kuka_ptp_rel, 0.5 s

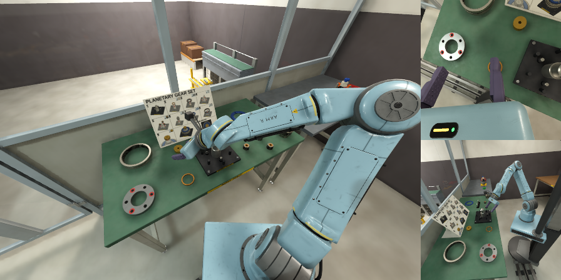R joints 42 41 103 134 95 -31 70, 389 284 270, 36 67 -65, 88 -48 0, 72. Torso joints 543. Base. Head 2 46. Camera 21 187 672, 70 2 -72, 3 -100 0

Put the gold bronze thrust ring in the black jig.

PTP_REL {A1 -7.36, A2 7.96, A3 -8.52, A4 4.85, A5 -19.85, A6 -7.11, A7 17.26}
